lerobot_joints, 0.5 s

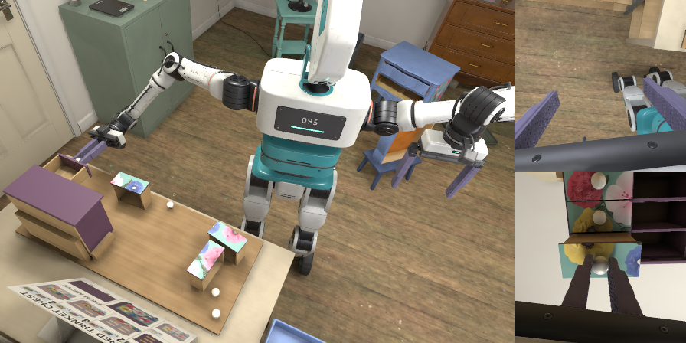R joints 103 126 -144 71 48 57 -137, 245 -752 187, 97 -25 2, 25 95 17, 23. L joints 157 56 -119 103 -49 110 -135, 340 300 467, 0 0 -100, 0 -100 0, 128. Torso joints 398. Base. Camera 944 -82 1106, -65 -4 -75, -16 98 8
{"right_j1.pos": 102.7, "right_j2.pos": 126.3, "right_j3.pos": -144.2, "right_j4.pos": 71.4, "right_j5.pos": 48.4, "right_j6.pos": 57.3, "right_j7.pos": -136.8, "right_grip.pos": 18, "left_j1.pos": 156.7, "left_j2.pos": 55.6, "left_j3.pos": -119.3, "left_j4.pos": 103.3, "left_j5.pos": -49.3, "left_j6.pos": 109.6, "left_j7.pos": -134.7, "left_grip.pos": 100, "t1.pos": 397.6, "forward.pos": 0.0, "left.pos": 0.0, "turn_left.pos": 0.0}

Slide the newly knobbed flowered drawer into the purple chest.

{"right_j1.pos": 112.1, "right_j2.pos": 121.1, "right_j3.pos": -147.2, "right_j4.pos": 67.4, "right_j5.pos": 47.4, "right_j6.pos": 51.6, "right_j7.pos": -135.8, "right_grip.pos": 0, "left_j1.pos": 156.8, "left_j2.pos": 55.6, "left_j3.pos": -119.3, "left_j4.pos": 103.3, "left_j5.pos": -49.4, "left_j6.pos": 109.6, "left_j7.pos": -134.7, "left_grip.pos": 100, "t1.pos": 397.7, "forward.pos": 0.0, "left.pos": 0.0, "turn_left.pos": 0.0}
